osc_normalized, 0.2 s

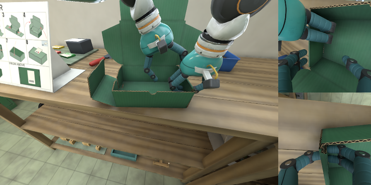R 450 -129 30, 20 0 -98, 0 100 0, 4, tips 0 -10 128, 12 11 130, -12 12 130. L 499 -74 80, 8 -49 -87, -9 86 -49, 83, tips 0 51 145, 12 -49 147, -12 -50 147. Base. Head 4 40. Camera 192 6 239, 76 5 -65, 7 -100 0

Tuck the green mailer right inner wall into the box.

[0.000, 0.000, 0.000, 0.000, 0.000, 0.000, 0.99, 0.000, 0.022, -0.018, 0.000, -0.012, -0.012, 0.000, -0.019, -0.012, 0.008, 0.010, -0.040, -0.001, 0.006, -0.028, -0.32, 0.000, 0.000, 0.000, 0.000, 0.000, 0.000, 0.000, 0.000, 0.000, 0.000, 0.000, 0.000, 0.000, 0.000]
